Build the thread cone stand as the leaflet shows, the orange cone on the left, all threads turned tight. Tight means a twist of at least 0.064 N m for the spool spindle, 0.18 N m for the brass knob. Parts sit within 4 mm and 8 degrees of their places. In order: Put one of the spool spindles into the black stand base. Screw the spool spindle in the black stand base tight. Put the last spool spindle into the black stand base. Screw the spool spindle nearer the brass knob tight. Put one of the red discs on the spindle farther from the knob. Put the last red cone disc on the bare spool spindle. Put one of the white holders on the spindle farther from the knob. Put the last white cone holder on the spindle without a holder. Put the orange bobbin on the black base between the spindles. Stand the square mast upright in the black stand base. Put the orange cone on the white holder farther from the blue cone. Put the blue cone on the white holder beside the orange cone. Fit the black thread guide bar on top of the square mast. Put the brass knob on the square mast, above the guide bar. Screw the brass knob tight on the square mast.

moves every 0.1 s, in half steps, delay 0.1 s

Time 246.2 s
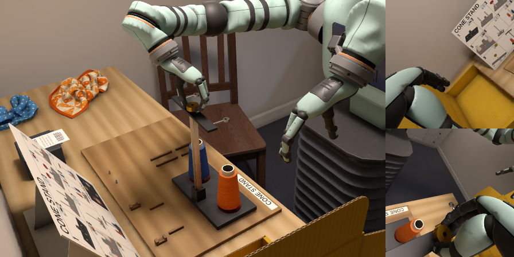C533 R493610446500600499584500445023t513521605i520557605m506556605e508585517 L541595384500600500589500547080t513510603i518411604m503410605e628573368

R504498502500534500500i499493498e487528526
R502498503500574500500
R500496507500596500500i499494499
R500498507500600500500e484512576
R502498503499600498500
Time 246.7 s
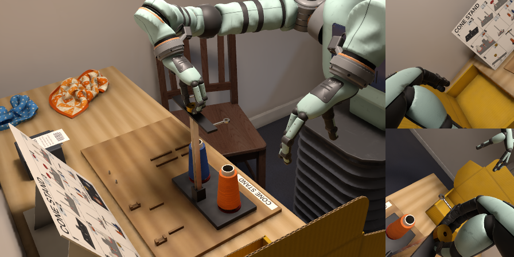C533 R493610446499600500558501418021t512523604i520557605m506556605e504590529 L541595384500600500589500547080t513510603i518411604m503410605e628573368

R503498501497600499500
R503498501498600501500
R504498502500600500500
R501498502499600498500
R501498502499600498500t503511498m499495499
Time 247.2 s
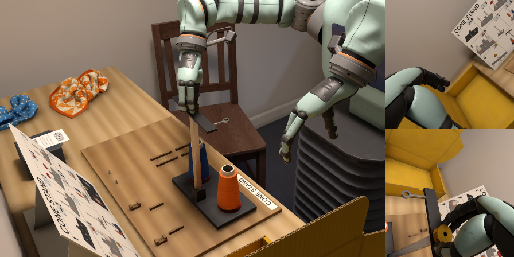C533 R493610446499600500467500406021t512523604i520557605m506556605e503582540 L541595384500600500589500547080t513510603i518411604m503410605e628573368

R501498502500600500500
R503498501500602500500
R503500501502602499500
R501500502503600501500
R501500502503600501500
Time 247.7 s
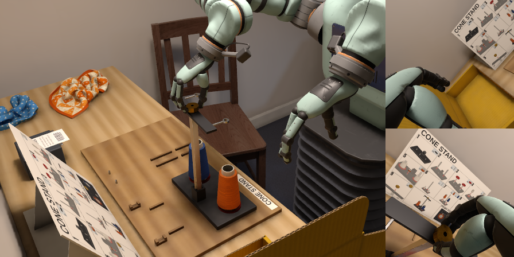C533 R493610446500600499404500473021t512522605i520557605m505556605e509564526 L541595384500600500589500547080t513510603i518411604m503410605e628573368

R502500503502602499500
R502500503500602500500
R502500503502598499500t502510498i499495499m500497499e579482404
R501498502500566500500t501504499i500498499m500499499e565488428
Rt500499500i500501500m500501500
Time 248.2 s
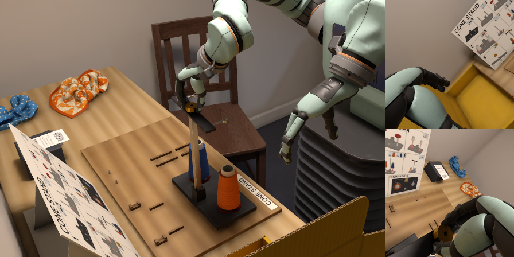C533 R493610447500600500422500563021t513522605i520557605m505556605e527554502 L541595384500600500589500547080t513510603i518411604m503410605e628573368

Ri500501500m500501500
Rt500498500i500502500m500502500
R502496503500498500500t500498500i500502500m500502500
R504496502500496500500t500496500i500504500m500504500
R504498502500466500500t500496500i500503500
